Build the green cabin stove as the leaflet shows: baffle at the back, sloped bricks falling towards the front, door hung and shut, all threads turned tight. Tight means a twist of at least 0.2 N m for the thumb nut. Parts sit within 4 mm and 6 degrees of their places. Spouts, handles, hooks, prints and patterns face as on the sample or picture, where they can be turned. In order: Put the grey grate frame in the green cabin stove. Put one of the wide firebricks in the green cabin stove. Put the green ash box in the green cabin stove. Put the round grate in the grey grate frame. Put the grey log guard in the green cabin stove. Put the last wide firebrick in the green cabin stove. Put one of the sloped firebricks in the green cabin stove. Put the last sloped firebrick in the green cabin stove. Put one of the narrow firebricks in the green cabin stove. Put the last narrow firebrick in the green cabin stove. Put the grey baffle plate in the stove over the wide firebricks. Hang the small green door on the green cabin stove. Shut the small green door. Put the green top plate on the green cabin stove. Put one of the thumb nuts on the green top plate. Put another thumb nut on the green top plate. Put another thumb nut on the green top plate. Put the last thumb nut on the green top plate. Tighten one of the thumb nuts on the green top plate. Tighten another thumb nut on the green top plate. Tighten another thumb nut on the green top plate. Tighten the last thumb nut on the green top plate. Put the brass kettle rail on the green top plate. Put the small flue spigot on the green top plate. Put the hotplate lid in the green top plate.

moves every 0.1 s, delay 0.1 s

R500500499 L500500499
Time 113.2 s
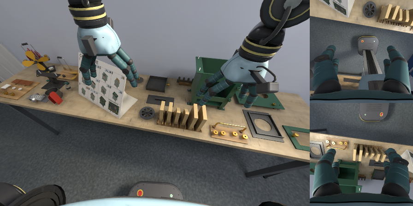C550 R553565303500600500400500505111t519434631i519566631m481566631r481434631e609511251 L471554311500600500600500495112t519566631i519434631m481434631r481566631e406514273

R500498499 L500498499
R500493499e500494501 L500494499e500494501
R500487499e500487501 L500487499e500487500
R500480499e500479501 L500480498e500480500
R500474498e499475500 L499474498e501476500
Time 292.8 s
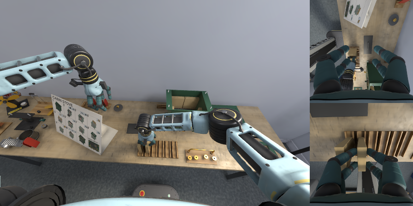C550 R491669308500600500600500497017t519484632i519518632m481518631r481484631e559585290 L441604329500600500505500600055t518536631i519465631m481464631r481536631e389547273

R501497499t500522489i500468482m500469483r500531482
R501491499t500520490i500469484m500471485r500528484
R501483499t499519491i500471485m500472486r500527486
R501475499m500473486r500526486
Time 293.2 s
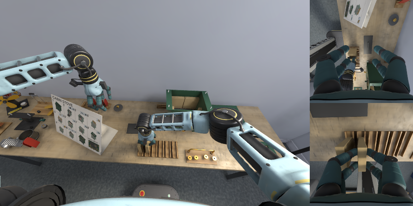C550 R491668308500600500600500497013t519487630i519517631m481516631r481486630e559585290 L441604329500600500505500600055t518536631i519465631m481464631r481536631e389547273

R506466500500500501500t500518491
R514456502500500502500
R525450504500500503500
R536447506500500504500
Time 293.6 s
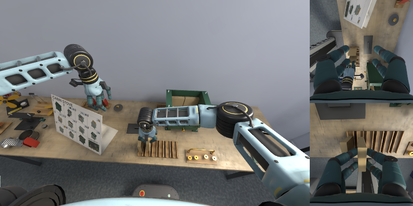C550 R493656309499600501600501497013t519487630i519517631m481516631r481486630e564580292 L441604329500600500505500600055t518536631i519465631m481464631r481536631e390547273

R543447508500500505500
R547448509500500506500
R547448509499500506500
R547448509499500506500
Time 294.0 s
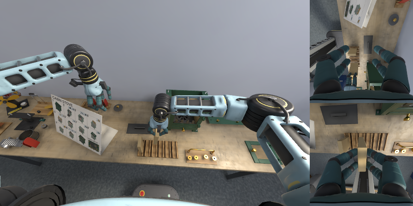C550 R507638312492600501600508497013t519487630i519517631m481516631r481486630e582570292 L441604329500600500505500600055t518536631i519465631m481464631r481536631e389547273

R547448509500500505500
R547449509500500505500
R548449510500500505500
R548450511500501506500
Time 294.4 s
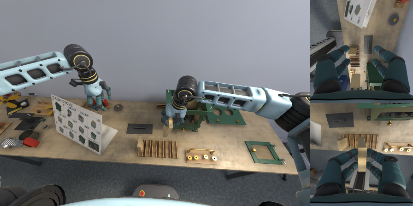C550 R523620316486599501599514496013t519487630i519517631m481516631r481486630e599563285 L441604329500600500505500600055t518536631i519465631m481464631r481536631e389547273

R549451514500501506500
R550454518500500506500e528484475
R551459524500500506500e521485477
R551464530500500506500
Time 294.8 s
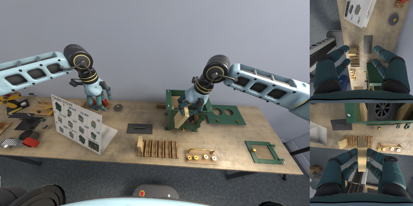C550 R537606321479598502598521496013t519487630i519517631m481516631r481486630e611557276 L441604329500600500505500600055t518536631i519465631m481464631r481536631e389547273

R547471531500500505500i500470484m500472485r500527485
R540479528500500504500
R528486521500500503500
R515493511
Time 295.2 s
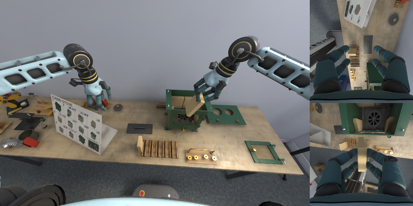C550 R554594332472596501596528496013t519487630i519517631m481516630r481486630e615553271 L441604329500600500505500600055t518536631i519465631m481464631r481536631e389546273

hold
hold
hold
hold
R500499499
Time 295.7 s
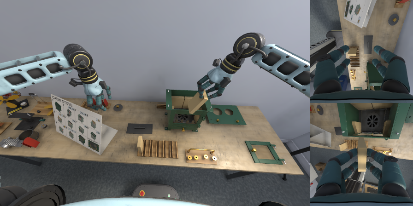C550 R557593334471596501596529496013t519487630i519517631m481516630r481486630e615553271 L441604329500600500505500600055t518536631i519465631m481464631r481536631e389546273

hold
R499499499
hold
hold
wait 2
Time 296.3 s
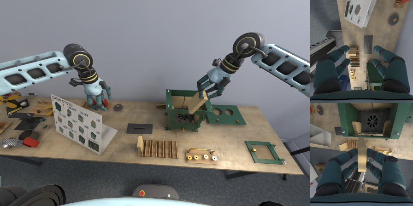C550 R556593334471596501596529496013t519487630i519517631m481516630r481486630e615553271 L441604329500600500505500600055t518536631i519465631m481464631r481536631e389546273

B503501500
B511505500
B523510500
B534514500
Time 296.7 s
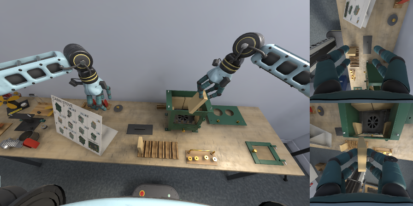C550 R556593335471596502596529496013t519487630i519517631m481516630r481486630e615553272 L440603330500600500505500600055t518536631i519465631m481464631r481536631e388547274

Rt499518492 B541517500
B543519500
B542518500
B536515499
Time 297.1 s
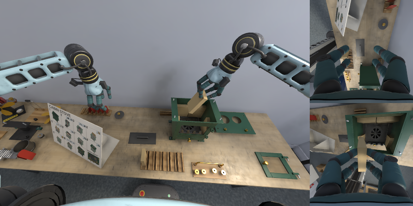C550 R556593335471596501596529496013t519487630i519516631m481516630r481486630e615553271 L441604330500600499505501600055t518536631i519465631m481464631r481536631e389546272

B527512499
B516507500
Rt500517493i500471485r500526486
hold
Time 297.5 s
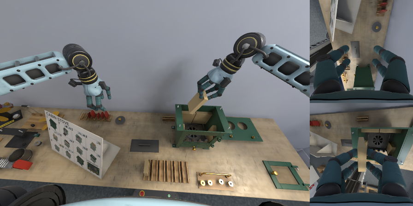C550 R557593333471596501596529496013t518487631i519516631m481516630r481486630e616553269 L441604328500600500505500600055t518536631i519465631m481464631r481536631e389546270

hold
hold
Rt500517493i500472486m500474486r500525487
hold
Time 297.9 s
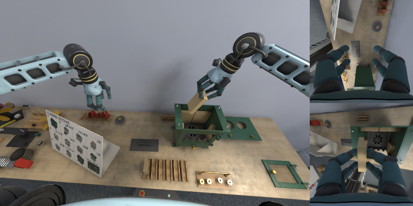C550 R556593335471596501596529496014t519486631i519516631m481516630r481486630e615553272 L441603330500600500505500600055t518536631i519465631m481464631r481536631e388547273

hold
hold
Rt500516493i500473486m500475487r500524487
hold
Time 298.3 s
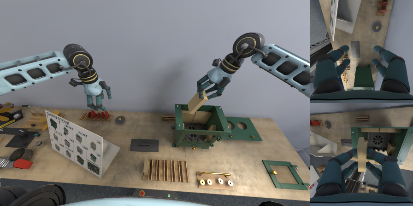C550 R556593334471596501596529496014t519486631i519516631m481516630r481486630e615553271 L441604329500600500505500600055t518536631i519465631m481464631r481536631e389546272

hold
hold
R501515501
R502527502
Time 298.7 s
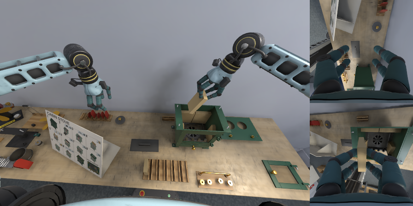C550 R556593335471596501596529496014t519486631i519516631m481516630r481486630e615553271 L441604329500600500505500600055t518536631i519465631m481464631r481536631e389546273

R502526501
hold
hold
hold
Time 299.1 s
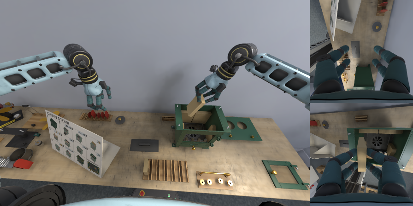C550 R557601335471596501596529496014t519486631i519516631m481516630r481486630e615556271 L441604329500600500505500600055t518536631i519465631m481464631r481536631e389546273

hold
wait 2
R500514499
R500529500
R499542500501500500500
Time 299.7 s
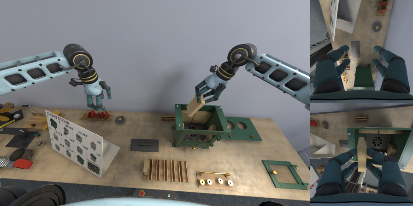C550 R557601335471596501596529496014t519486631i519516631m481516630r481486630e615556271 L441604329500600500505500600055t518536631i519465631m481464631r481536631e389546273

R499547500
R499548500
R500546500
R500541501
